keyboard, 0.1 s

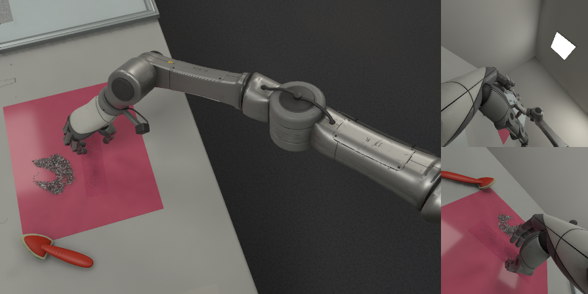R -259 1079 621, -5 99 13, -94 0 -33, 38, tips 14 24 134, 25 78 136, 7 77 135, -12 78 131. L -113 910 134, 18 -16 97, 98 10 -16, 104, tips 9 10 133, 25 -112 135, 7 -113 135, -11 -113 131. Camera 1871, 2 87 50, 100 -3 0

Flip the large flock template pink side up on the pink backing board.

R> d1 r2 w1 thumb 0 -1 0 index 0 1 0 middle 0 1 0 ring 0 2 0
